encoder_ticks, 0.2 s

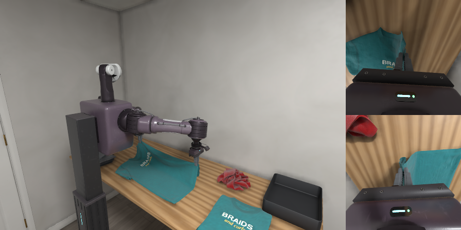R joints 84 62 -98 97 -75 -6 36, 481 -330 157, 5 0 -100, -100 3 -5, 4. L joints 95 52 -112 95 -69 -1 42, 502 279 156, 5 0 -100, 100 -2 5, 4. Torso joints 824. Base. Camera -476 -916 779, 75 62 -24, 64 -77 0
3007,2752,934,3149,1194,1977,2457,4,3126,2636,769,3132,1265,2037,2523,4,824,0,0,2048

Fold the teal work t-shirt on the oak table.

2989,2718,929,3090,1214,1984,2432,6,3102,2598,766,3067,1279,2051,2501,0,824,0,0,2048
